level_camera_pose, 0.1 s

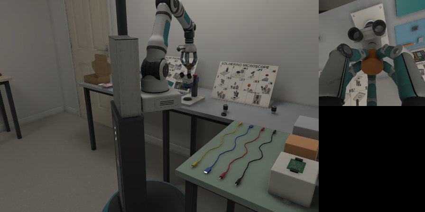R 206 299 1687, 2 100 2, 30 -2 95, 34, tips 0 -23 146, 23 -7 145, 15 21 146, -16 21 146, -24 -8 146. Base. Camera 1336, -1 34 94, 100 2 0
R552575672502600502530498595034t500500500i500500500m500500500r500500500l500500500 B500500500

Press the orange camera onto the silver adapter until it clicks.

R552577672502600502530498595020t500532478i459513465m473464465r526462463l543514464
